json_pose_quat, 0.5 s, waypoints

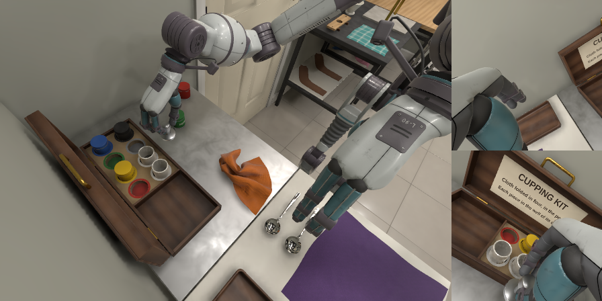R 700 -460 136, -2 1 -100, 100 -1 -2, 20, tips 22 37 153, 30 75 154, 6 79 155. L 682 -28 342, 0 0 -100, -100 0 0, 119, tips 22 14 152, 30 -130 154, 6 -130 154. Base. Camera 931 -65 674, -45 -32 -83, -68 73 8
{"right": {"position": [0.700, -0.460, 0.136], "rotation": [0.008, -0.710, -0.704, 0.004], "gripper": 0.020, "thumb": [0.022, 0.037, 0.153], "index": [0.030, 0.075, 0.154], "middle": [0.006, 0.079, 0.155]}, "left": {"position": [0.682, -0.028, 0.342], "rotation": [0.001, -0.707, 0.707, 0.000], "gripper": 0.119, "thumb": [0.022, 0.014, 0.152], "index": [0.030, -0.130, 0.154], "middle": [0.006, -0.130, 0.154]}, "base": [0.000, 0.000, 0.000]}

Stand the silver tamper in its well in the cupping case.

{"right": {"position": [0.778, -0.530, 0.118], "rotation": [0.002, -0.711, -0.703, 0.003], "gripper": 0.005, "thumb": [0.023, 0.056, 0.147], "index": [0.029, 0.064, 0.150], "middle": [0.007, 0.070, 0.152]}, "left": {"rotation": [0.000, -0.707, 0.707, 0.000]}}
